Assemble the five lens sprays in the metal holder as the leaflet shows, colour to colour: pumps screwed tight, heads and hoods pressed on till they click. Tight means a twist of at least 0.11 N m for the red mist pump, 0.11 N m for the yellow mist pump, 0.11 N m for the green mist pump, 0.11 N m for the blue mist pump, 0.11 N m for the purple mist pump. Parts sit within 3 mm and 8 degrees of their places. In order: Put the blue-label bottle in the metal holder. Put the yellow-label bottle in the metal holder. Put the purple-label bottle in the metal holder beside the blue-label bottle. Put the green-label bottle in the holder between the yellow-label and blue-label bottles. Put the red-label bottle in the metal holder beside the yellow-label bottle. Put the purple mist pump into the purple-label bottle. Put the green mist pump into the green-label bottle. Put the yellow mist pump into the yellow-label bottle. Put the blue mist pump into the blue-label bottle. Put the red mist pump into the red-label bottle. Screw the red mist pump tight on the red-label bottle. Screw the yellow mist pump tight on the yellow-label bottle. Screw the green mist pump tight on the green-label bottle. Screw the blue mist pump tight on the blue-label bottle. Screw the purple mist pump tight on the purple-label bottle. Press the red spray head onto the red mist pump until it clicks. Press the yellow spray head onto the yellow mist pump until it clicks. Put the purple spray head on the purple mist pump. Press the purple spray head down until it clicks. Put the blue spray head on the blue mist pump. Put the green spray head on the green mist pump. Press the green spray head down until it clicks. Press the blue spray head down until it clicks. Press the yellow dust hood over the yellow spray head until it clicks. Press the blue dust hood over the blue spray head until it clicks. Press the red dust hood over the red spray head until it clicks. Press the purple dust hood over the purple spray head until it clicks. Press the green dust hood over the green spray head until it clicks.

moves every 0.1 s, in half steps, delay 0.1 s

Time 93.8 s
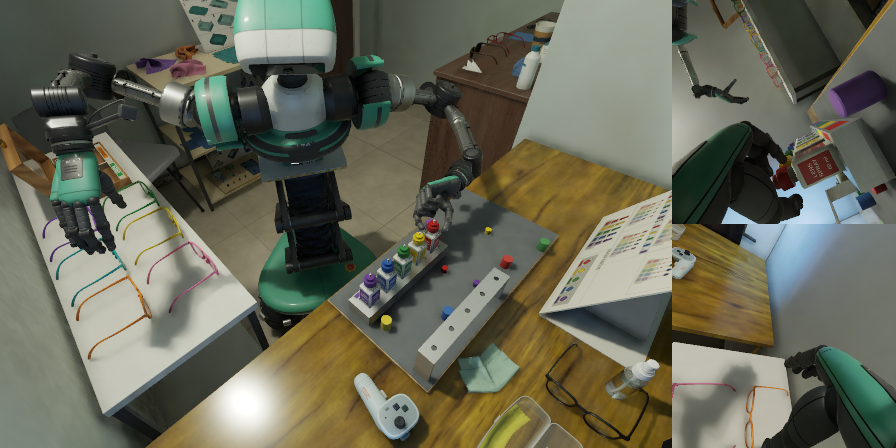C544 R391606365500600499523499403096t515488623i521606624m504606625r487607622l472604602e346575462 L551645396488521403599503489025t515481624i515425626m506457574r490460566l479461559e581628521

L500458500
L500470500
L500484500
hold
hold
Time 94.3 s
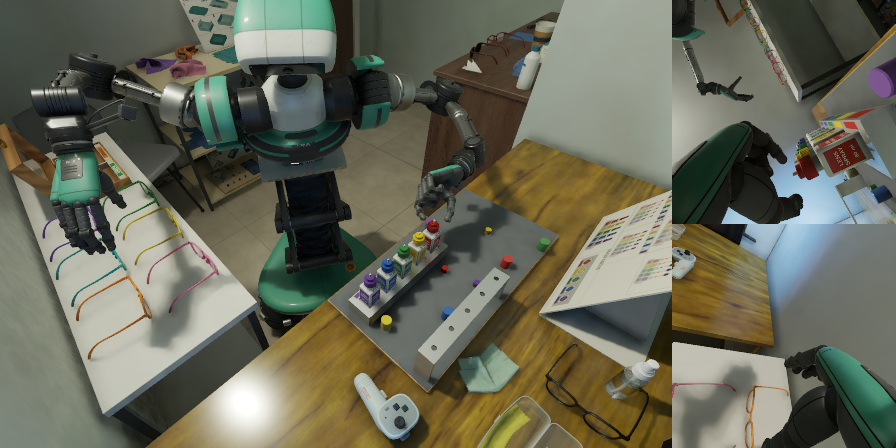C544 R391606365500600499523499403096t515488623i521606624m504606625r487607622l472604602e346575462 L551638396488521403599503489025t515481624i515425626m506457574r490460566l479461559e581626522

hold
Lt500501500i501499500m500500501
Lt500508501i501491501m499499510
Lt500519501i503481501m498488532
Lt500526499i507475499m498459546
Lt501523497i505483498m500446537
Li505488497m502453516
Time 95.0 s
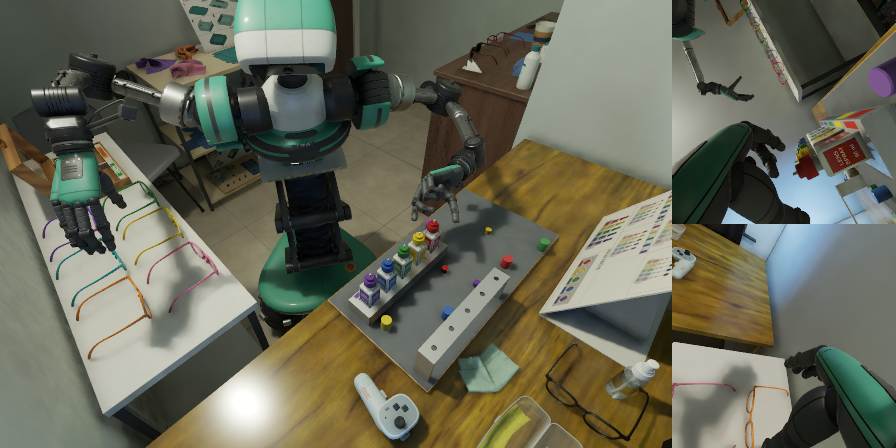C544 R391606365500600499523499403096t515488623i521606624m504606625r487607622l472604602e346575462 L551638396488521403599503489071t515503625i520402626m504431618r490460566l479461559e581626522

Lm502475502
Lt500502500m501489500
Li501499500m500496500
hold
hold
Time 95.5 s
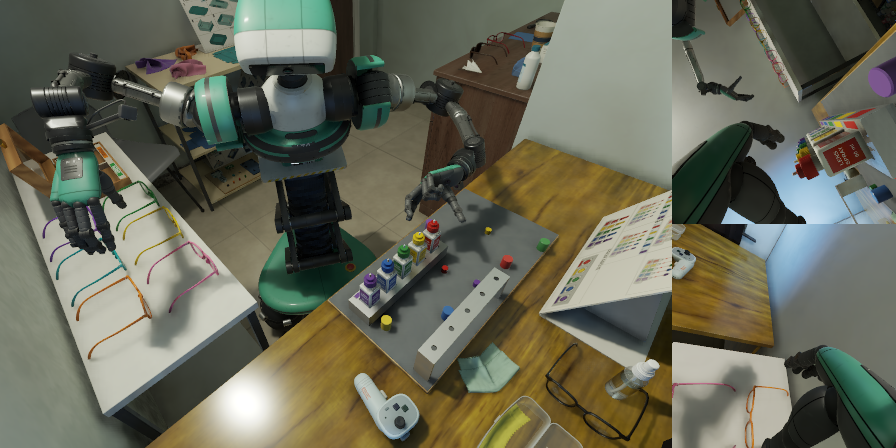C544 R391606365500600499523499403096t515488623i521606624m504606625r487607622l472604602e346575462 L551638396488521403599503489096t515513623i524393624m506394626r490460566l479461559e581626522

hold
L493492502517504508500t500495502i500510502m500505500
L486484505534506515500t500489501i500515501m500511499
L481476508554506521500t500488501i500514501m500511500
L478472513569506521500t500489500i500510499m500512500
L478472516577502520500i500511500m500512500
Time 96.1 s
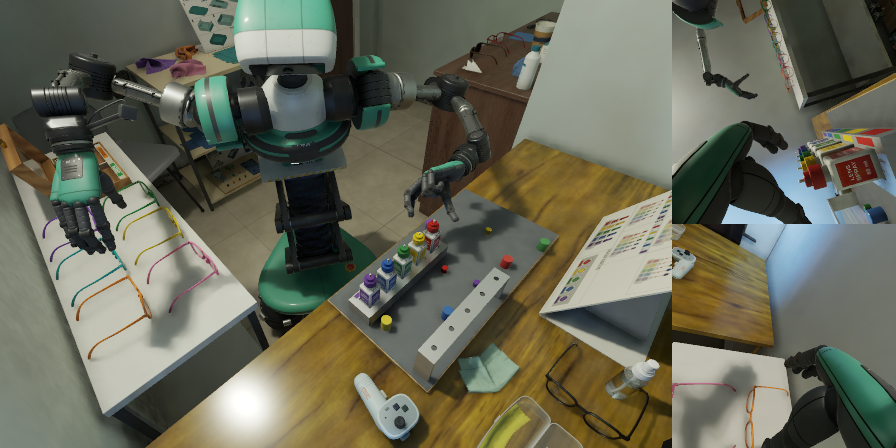C544 R391606365500600499523499403096t515488623i521606624m504606625r487607622l472604602e346575462 L549636397482541410598515487083t515504624i524408626m506404625r490460566l479461559e585620518

L482474517581496518500i500512500m500512500
L485476516582490514500t500497498i500507500m500512500
L487478518583484509500t500492500i500505500m500506500
L491480518582478504500t500488500i500504500m500505500
L494482518581474498500t500499500i500501500m500501500
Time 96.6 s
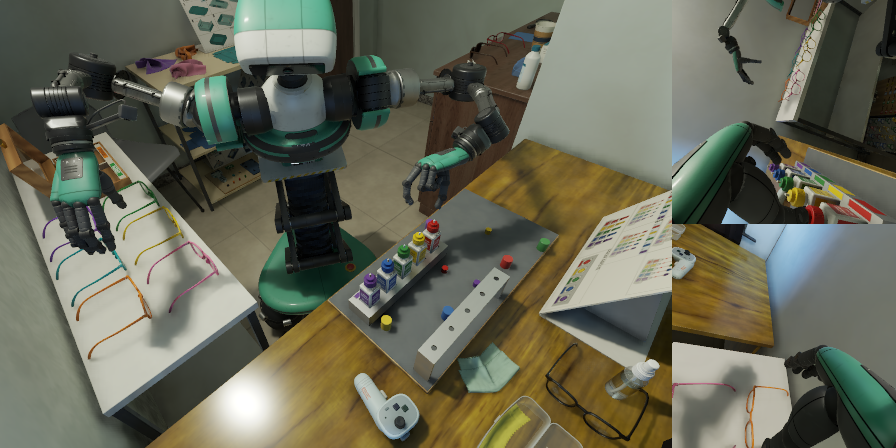C544 R391606365500600499523499403096t515488623i521606624m504606625r487607622l472604602e346575462 L544631404475587458594531510057t515493624i524422625m506421625r490460566l479461559e592607504

L495486516579468494500t500496500i500503500m500504500r500500499l500500499
L496490515578460489500t500498500i500501500m500502500r500501500l500501500
L499492512575454483500t500495500e503468445
Re502496501 L500494510571450478500t500495500r500500501l500500501e498462449
L501496506568444473500t500495500i500502500m500502500r500499500l500499500
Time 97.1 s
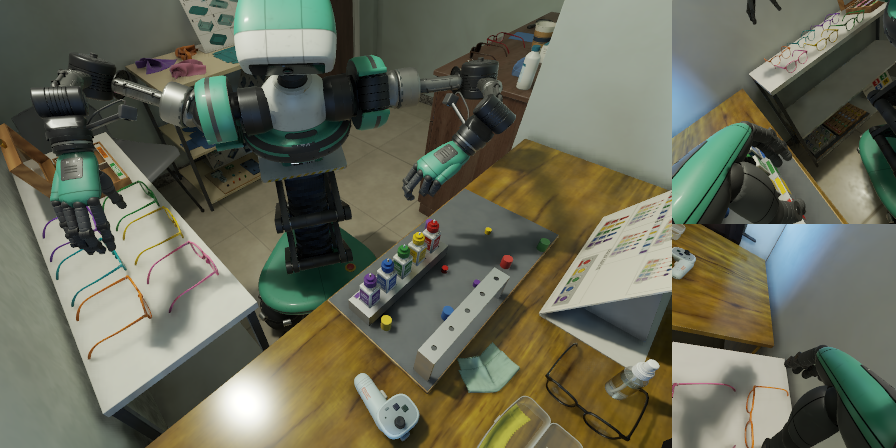C544 R391606365500600499523499403096t515488623i521606624m504606625r487607622l472604602e346574462 L543629410485597520585503553045t515485624i524425625m506425625r490460566l479461559e594599490

L503500502565436466500t500498500i500499500m501500500
L501500498559430461500i500499500
L504500495552426457500m500499500
L504498491545420453500e485458456
L505500486535416449500e483456460
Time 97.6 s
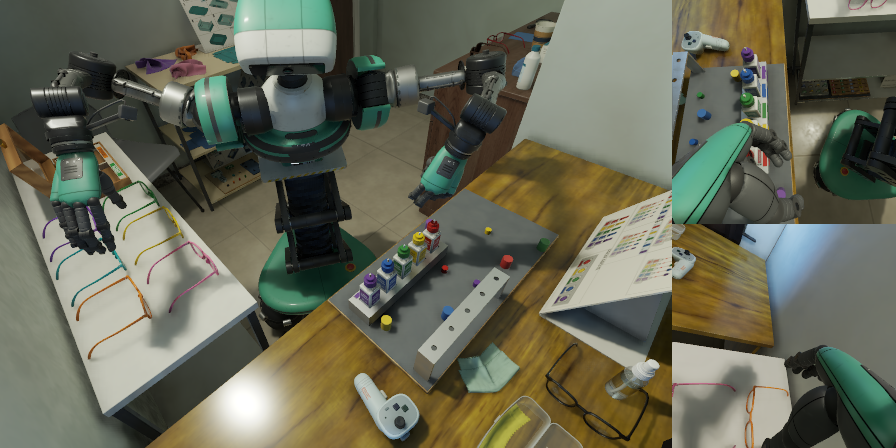C544 R391606365500600499523499403096t515488623i521606624m504606625r487607622l472604602e346574463 L544628412485577562536446576042t515482624i524425625m507425625r490459566l478461559e592590477

L506500482526414445500e482458464
L507504480517412443500e479460464
L510504477506412442500e478460469
L511506476496414442500e476460469
L511508476487418443500e476464469
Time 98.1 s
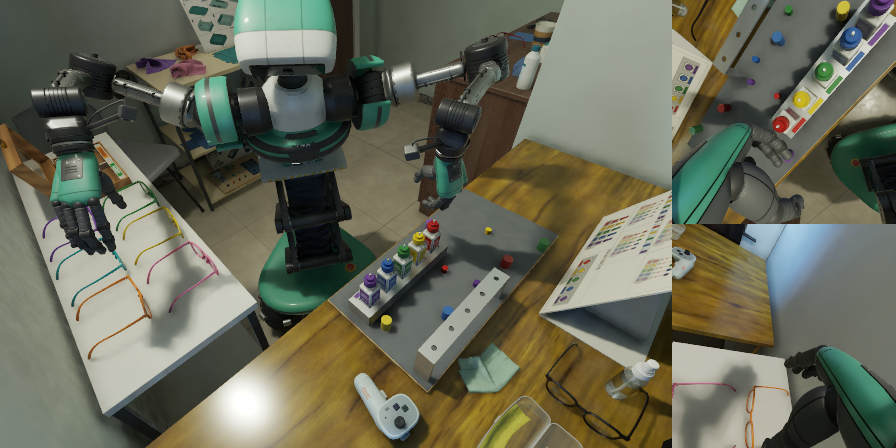C544 R391606365500600499523499403096t515488623i521606624m504606625r487607622l472604602e346574463 L545629407470574560449434555042t515482624i524425625m506425625r490459566l478461559e587579468

L509512474481422446500e473464470
L510512473472426447500
L510512473467430448500
L508512476463440455500
L506512479465450464500
